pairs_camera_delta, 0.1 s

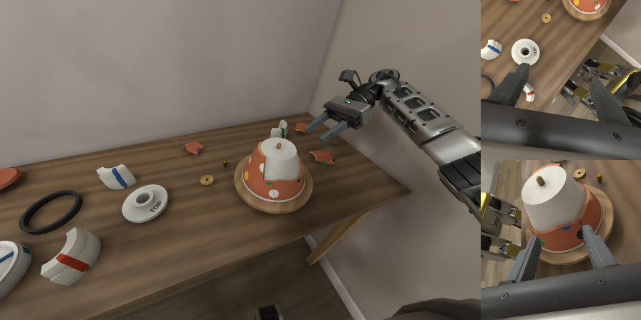R 215 -75 468, -79 60 11, -29 -52 80, 55. L -255 -44 84, 38 35 86, 71 49 -51, 79. Base. Head -10 44. Camera 432, 0 -72 -69

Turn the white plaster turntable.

R: position x=-21 y=+14 z=+37 rotation rx=-4.0 ry=-5.2 rz=+3.3 | L: position x=+0 y=+0 z=+0 | base forward=+0 left=+0 turn_left=+0.0 | head pan=+0.0 tilt=-0.1
